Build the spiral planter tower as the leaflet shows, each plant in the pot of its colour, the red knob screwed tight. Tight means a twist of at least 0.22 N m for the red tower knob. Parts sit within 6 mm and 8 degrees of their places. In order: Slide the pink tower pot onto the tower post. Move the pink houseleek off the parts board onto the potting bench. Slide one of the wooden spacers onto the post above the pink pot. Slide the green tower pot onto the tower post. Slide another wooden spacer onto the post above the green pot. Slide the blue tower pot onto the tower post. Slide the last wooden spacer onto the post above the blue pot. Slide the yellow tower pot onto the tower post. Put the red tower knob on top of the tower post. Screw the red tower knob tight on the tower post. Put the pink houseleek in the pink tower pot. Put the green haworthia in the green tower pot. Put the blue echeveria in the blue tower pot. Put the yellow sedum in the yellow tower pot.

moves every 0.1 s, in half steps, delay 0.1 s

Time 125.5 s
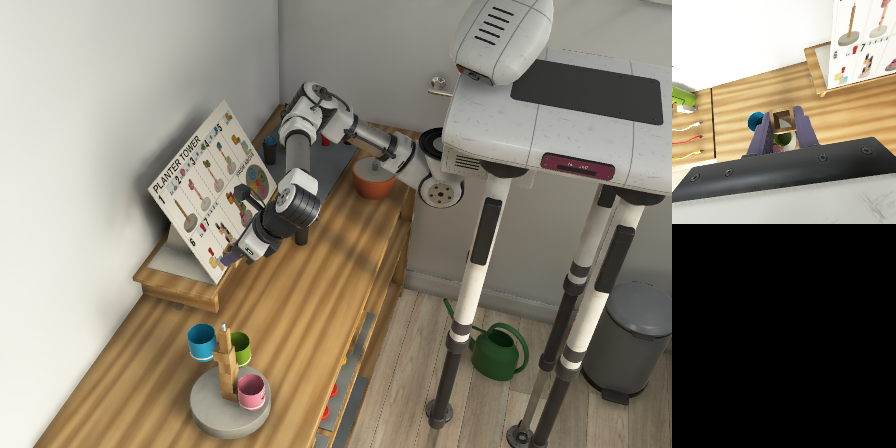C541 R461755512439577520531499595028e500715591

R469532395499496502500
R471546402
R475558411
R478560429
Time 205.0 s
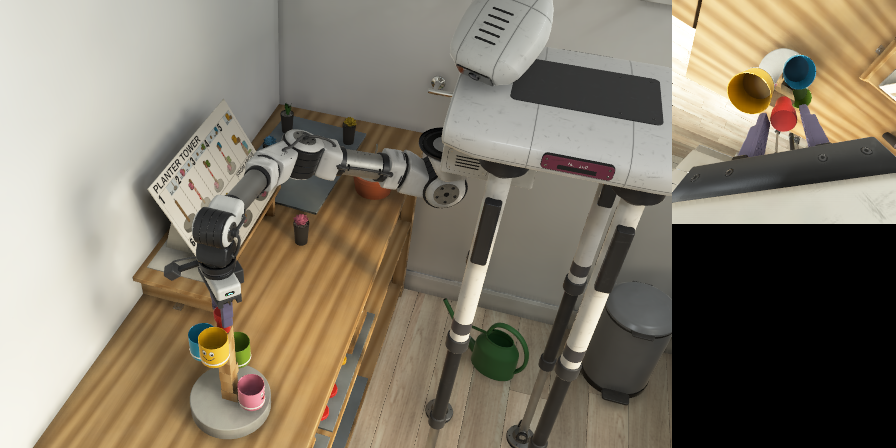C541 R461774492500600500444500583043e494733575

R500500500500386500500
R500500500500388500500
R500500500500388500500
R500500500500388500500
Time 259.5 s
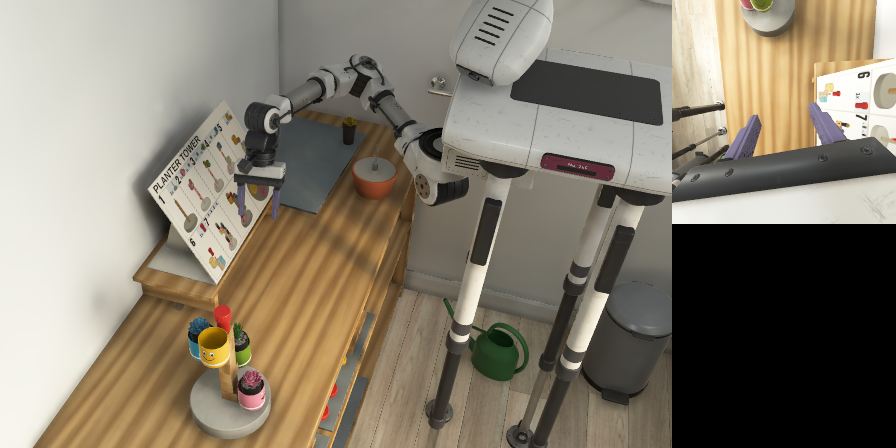C541 R471779577494594466401499515068e531733664

R537520607498536499500
R537520607498536499500
R536520609498538499500
R536520609498538501500
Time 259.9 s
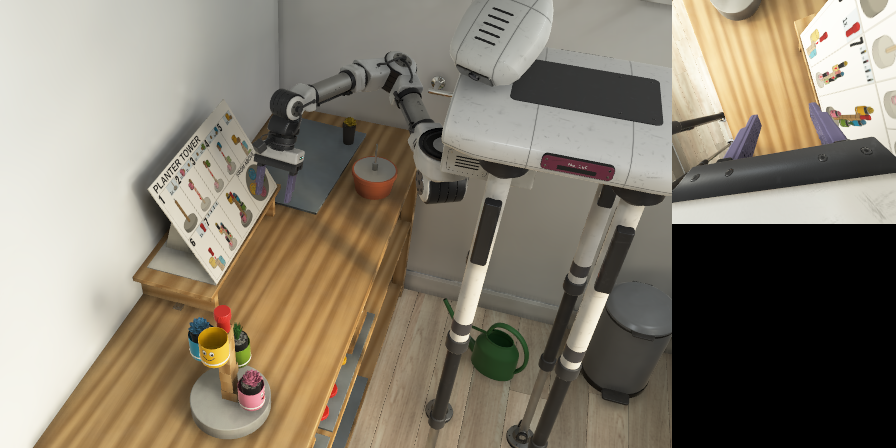C541 R478783600485593467409500541068e554737676

R536520609498538501500
R536522609498538501500
R536522609498538501500
R536522609499538502500
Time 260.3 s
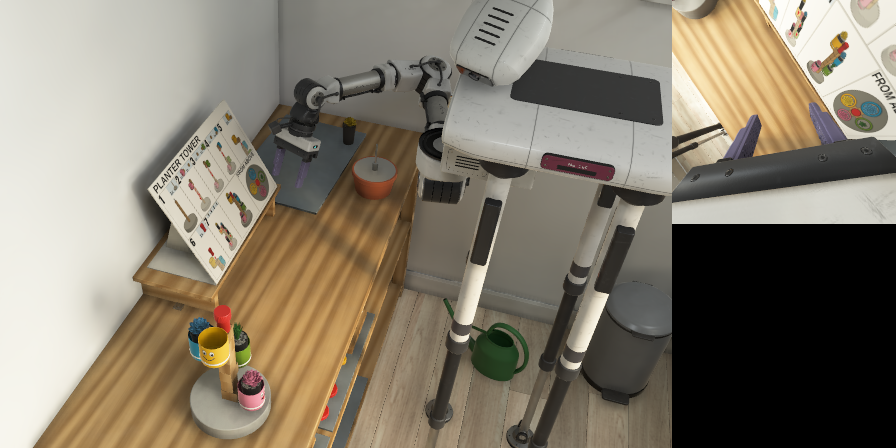C541 R485787623475592470424500565068e578741680

R538522610499538502500
R538522610499538502500
R536520609498538501500
R536520611499538502500
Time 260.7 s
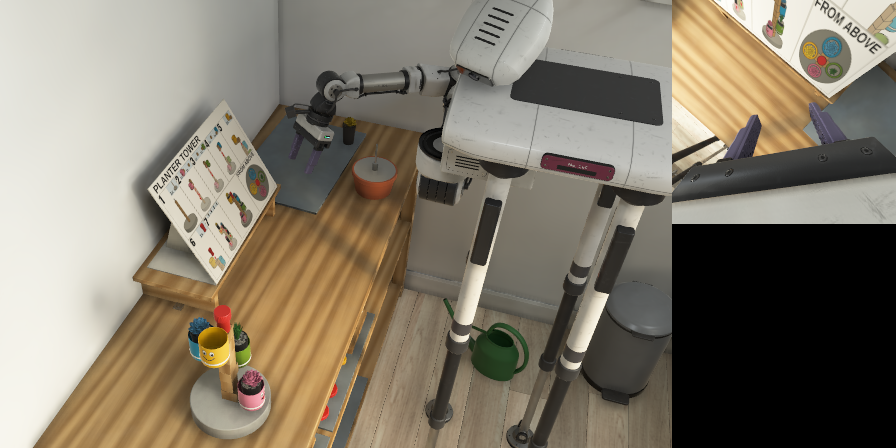C541 R492792646466591477444500583068e599745679

R537522612499538502500
R537522612499538502500
R538522610499538502500
R537522612501538502500
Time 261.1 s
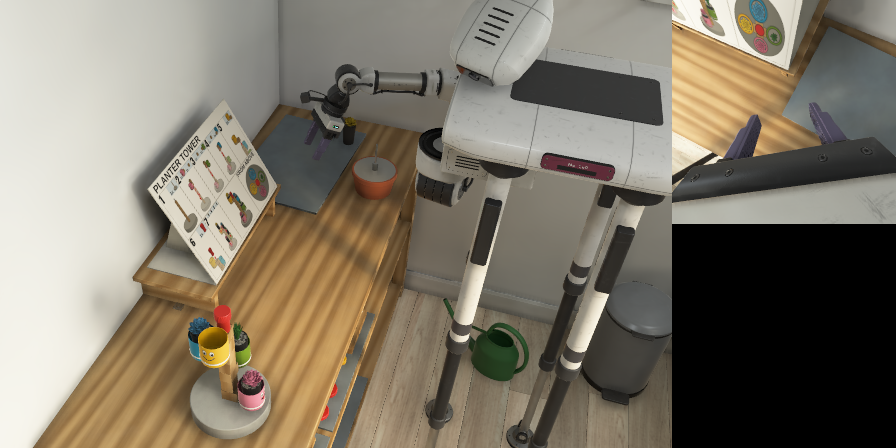C541 R499796670460590486469501595068e613749675

R537522612501538502500
R537520612501538502500
R539520612501538502500
R540520610501538504500
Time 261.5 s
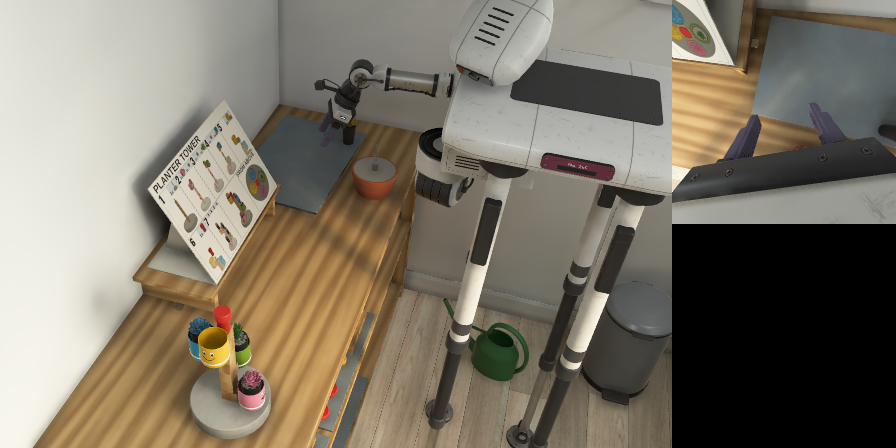C541 R507801693456590498496500600068e620752672

R539520612501538504500
R539520612501538502500
R541520613501538502500
R542520611501538502500
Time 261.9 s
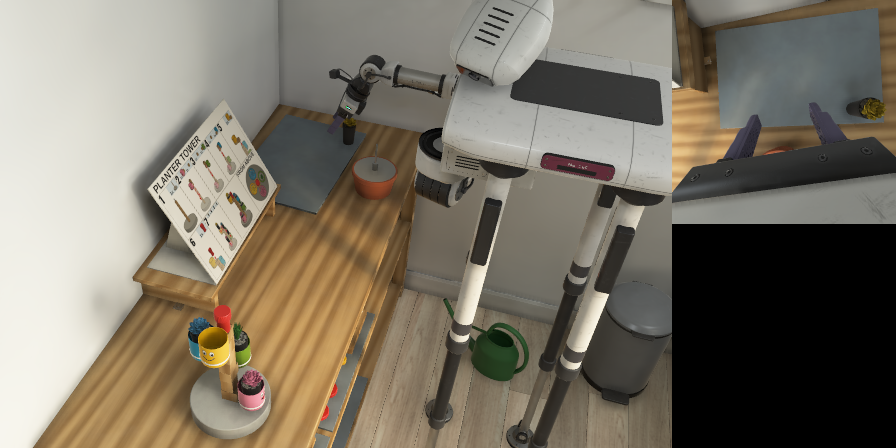C541 R514805717455588510524501597068e623754671

R541518613503540503500
R538516610503538503500
R539516608504536501500
R532514593502532501500
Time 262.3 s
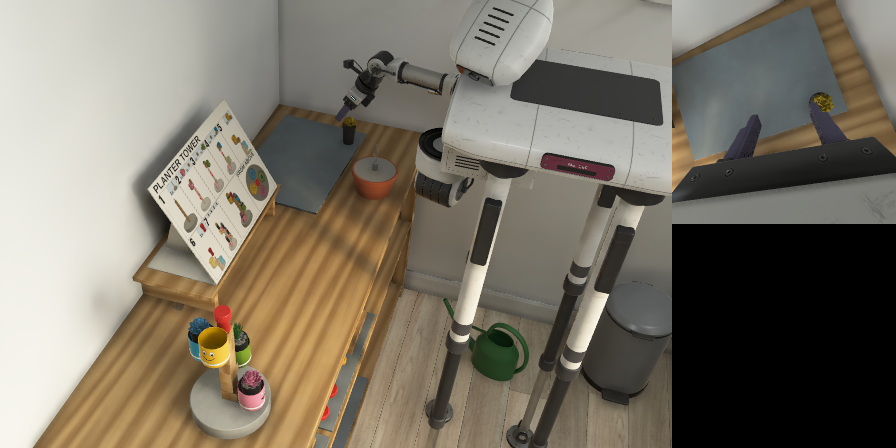C541 R522809740457587523549501587068e621756672

R525510570502524501500
R515506542502514501500
R507502519502506501500
hold
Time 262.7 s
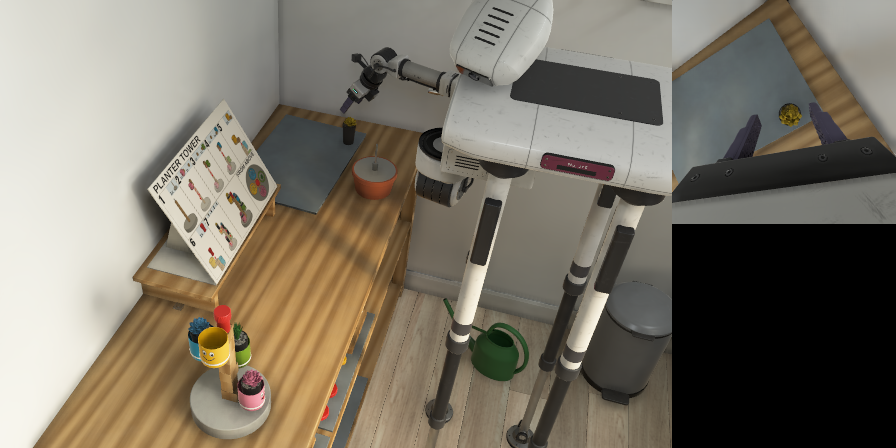C541 R527811754461587530562500579068e617757674

hold
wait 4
R501498498
hold
hold
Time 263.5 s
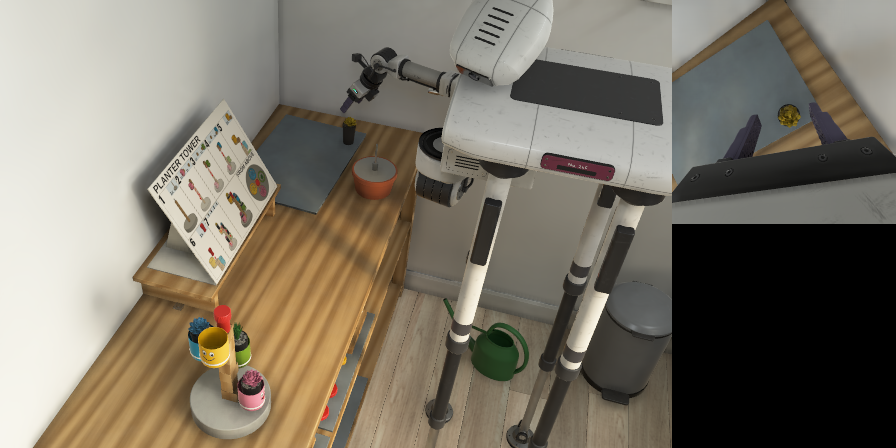C541 R527811754461587531562500579068e617757674

hold
R497518503
R496536505
R494552505
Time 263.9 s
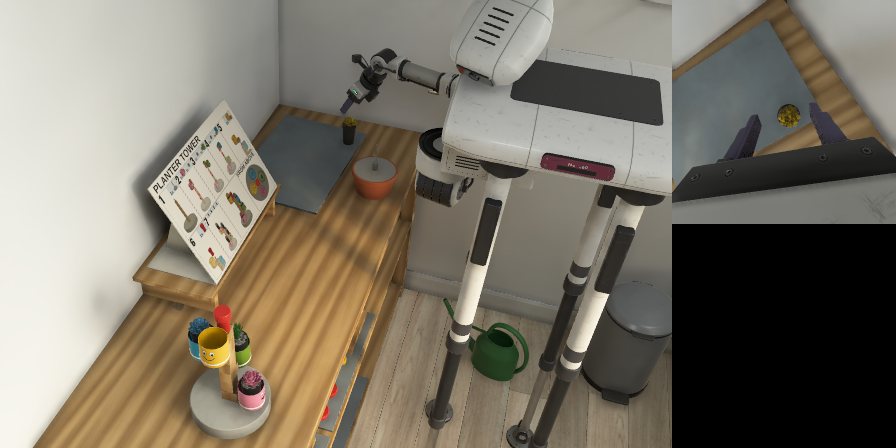C541 R527813754461587531562500579068e617757674

R497556503
R499556502
R499554502
R498546499
